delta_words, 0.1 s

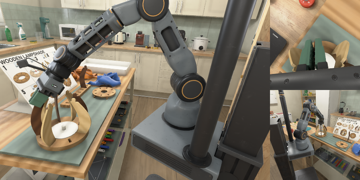R -330 283 490, -52 76 -40, -61 0 79, 6. Base. Camera 466, 2 41 91, 100 -6 0

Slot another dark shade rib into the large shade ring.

R down 6 near 1 close 6
